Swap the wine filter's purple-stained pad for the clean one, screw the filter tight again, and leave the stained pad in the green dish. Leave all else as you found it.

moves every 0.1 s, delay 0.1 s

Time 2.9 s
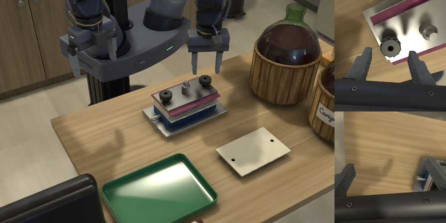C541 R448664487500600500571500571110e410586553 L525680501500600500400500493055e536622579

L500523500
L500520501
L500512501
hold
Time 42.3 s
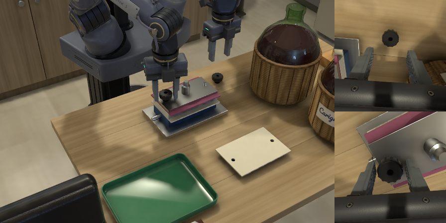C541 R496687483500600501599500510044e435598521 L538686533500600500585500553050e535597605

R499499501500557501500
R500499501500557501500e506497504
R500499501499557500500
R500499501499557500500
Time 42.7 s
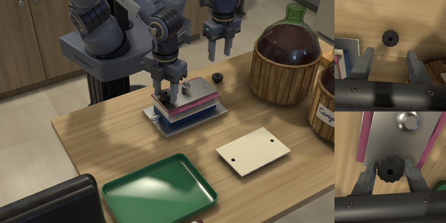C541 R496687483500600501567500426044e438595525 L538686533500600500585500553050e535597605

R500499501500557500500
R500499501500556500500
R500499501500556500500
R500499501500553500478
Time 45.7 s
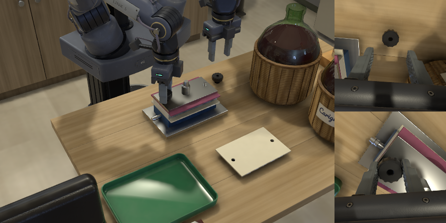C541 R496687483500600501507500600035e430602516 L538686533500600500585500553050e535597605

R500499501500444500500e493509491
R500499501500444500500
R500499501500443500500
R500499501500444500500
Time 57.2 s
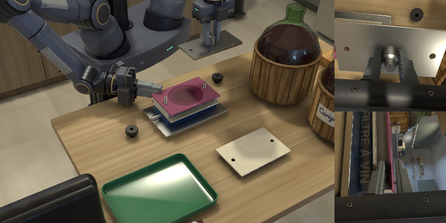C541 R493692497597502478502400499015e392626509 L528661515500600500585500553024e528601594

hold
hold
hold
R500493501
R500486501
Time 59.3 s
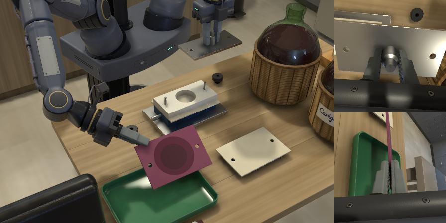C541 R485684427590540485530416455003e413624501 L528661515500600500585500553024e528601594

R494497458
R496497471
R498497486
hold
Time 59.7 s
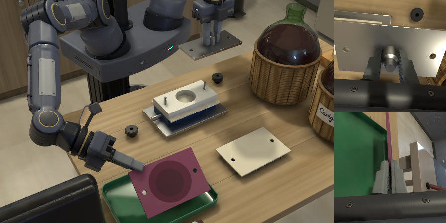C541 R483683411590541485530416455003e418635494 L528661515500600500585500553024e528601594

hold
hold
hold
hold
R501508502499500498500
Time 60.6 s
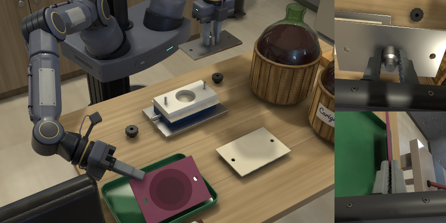C541 R483690411591538483527414456003e417638493 L528661515500600500585500553024e528601594

hold
hold
R500499501500500500517
R500499500
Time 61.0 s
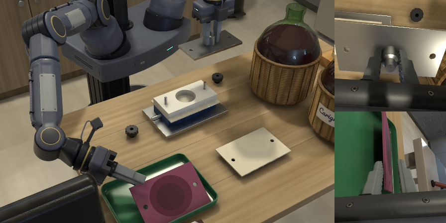C541 R483693411591538483527414456029e417640493 L528661515500600500585500553024e528601594

R501498500500500500521
R501497499
R501497499500500500522
R501498499
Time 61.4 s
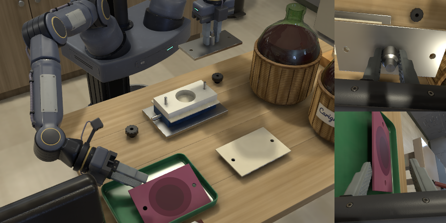C541 R484693410591538483527414456064e417641492 L528661515500600500585500553024e528601594

R502498499500500500521
R502497499
R501497499500500500521
R501497499
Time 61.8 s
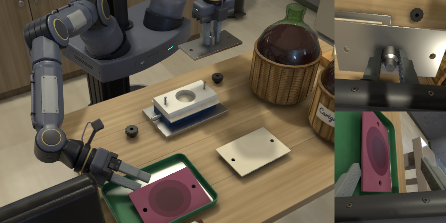C541 R484693409591538483527415456099e418642492 L528661515500600500585500553024e528601594

R501498499
R501498500
R501498500
hold
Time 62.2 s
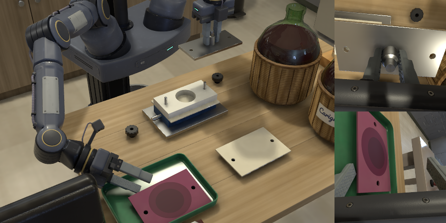C541 R485692409591538483527415456110e419643491 L528661515500600500585500553024e528601594

hold
hold
R497498505
R495498508
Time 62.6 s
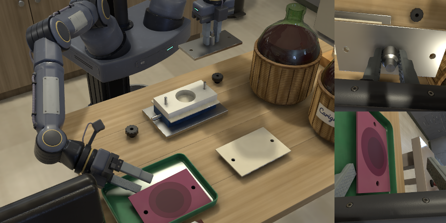C541 R484692409591538483527415456110e419642492 L528661515500600500585500553024e528601594

R495498510
R496497510
R498488506
R501479504
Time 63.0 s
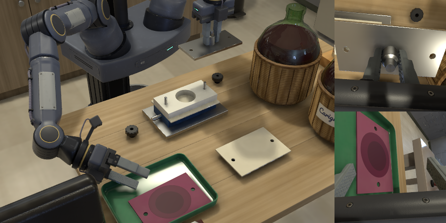C541 R483690412591538483527415456110e416638494 L528661515500600500585500553024e528601594

R513477511499499499500
R525480521498498499500
R537484529498496498500
R544487534498495498497
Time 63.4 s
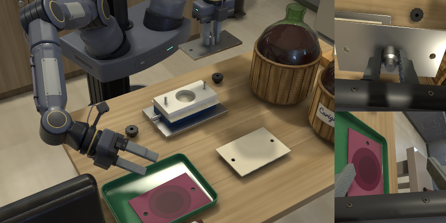C541 R492682419592536485527413458110e417629497 L528661515500600500585500553024e528601594

R546493536499496498500
R547495536498496498500
R546497536498496497500
R545499536498495497500
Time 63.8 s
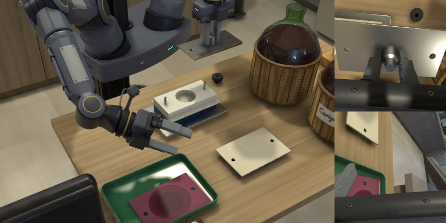C541 R512681435594532490526411462107e420624499 L528661515500600500585500553024e528601594

R545502536498495498500
R545506535498496498497
R542512533498496497500
R538517530499496497500
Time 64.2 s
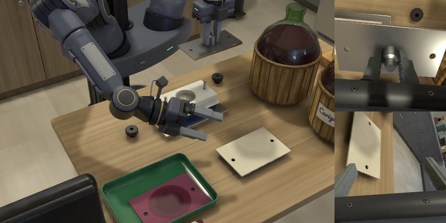C541 R531684449596528495525409466104e425626497 L528661515500600500585500553024e527601594

R530515524499497498500
R521510517499498499500
R510505510
hold
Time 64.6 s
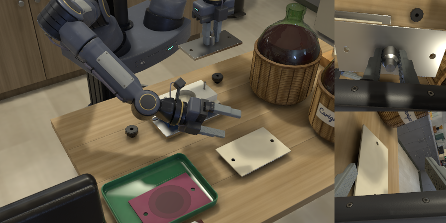C541 R541689457596527498525409468104e428631495 L528661515500600500585500553024e527601594

hold
hold
R501507500
R504515498
R508514497
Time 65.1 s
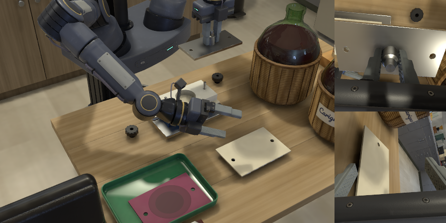C541 R541690457596527498525409468104e429632494 L528661515500600500585500553024e527601594

R512506496
R514501497
R512500497
R508499499
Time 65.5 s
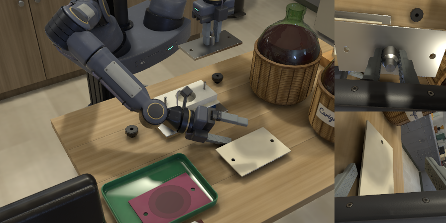C541 R545694455596527498525409468104e433637492 L528661515500600500585500553024e527601594

hold
hold
R500498501500500500460
R500499501500499500460
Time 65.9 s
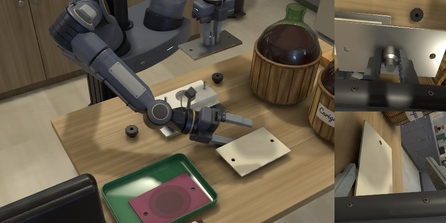C541 R547695454596527498525409468104e435638492 L528661515500600500585500553024e527601594

R500499501499499500460
R500499501499500500460
R500498502500500500460
R499499502500500500460
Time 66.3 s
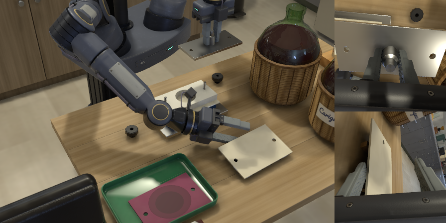C541 R547695454596527499525408468064e435638492 L528661515500600500585500553024e527601594

R500499501500500500460
R500499501500500500460
R500498502500500500460
R500499502500500500460
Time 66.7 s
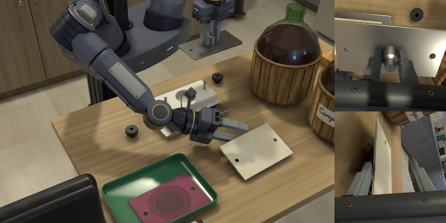C541 R547695454596527499525409468040e435638492 L528661515500600500585500553024e527601594

R500499501500500500460
hold
hold
hold
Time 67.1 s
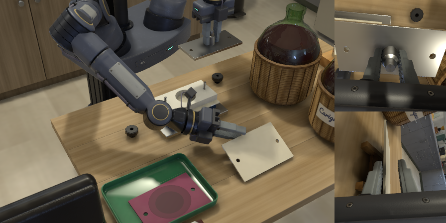C541 R547695454596527499525409468009e435638492 L528661515500600500585500553024e527601594

hold
hold
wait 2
R500487501
R498476503
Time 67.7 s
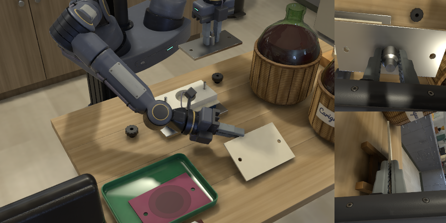C541 R547694454596527499525409468003e435637493 L528661515500600500585500553024e527601594

R490468512
R480467522
R471466531
R466470537
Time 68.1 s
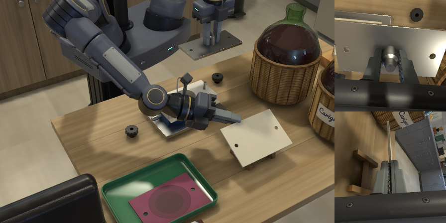C541 R541681460596527499525409468003e426623499 L528661515500600500585500553024e527601594

R462479541
R460488544
R459494545
R459498544498499498500
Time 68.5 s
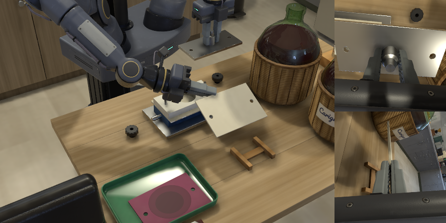C541 R525674477596527498525409468003e410611511 L528661515500600500585500553024e527601594

R459502544491499493500
R461506543485499488500
R463511541480499485500
R467515536479500484500
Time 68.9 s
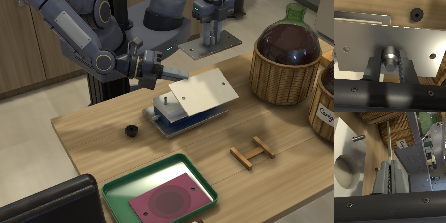C541 R507676495599515496514403482003e396613517 L528661515500600500585500553024e527601594

R479518523485500488500
R490518511493500494500
R497512504497500498500
hold
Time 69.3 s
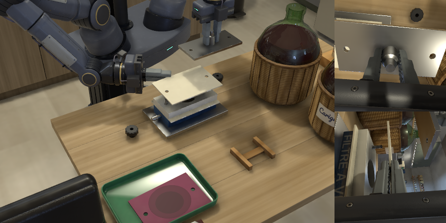C541 R499683503600500494500400500003e389625511 L528661515500600500585500553024e528601594

hold
hold
R499504500
R499509499500499500500
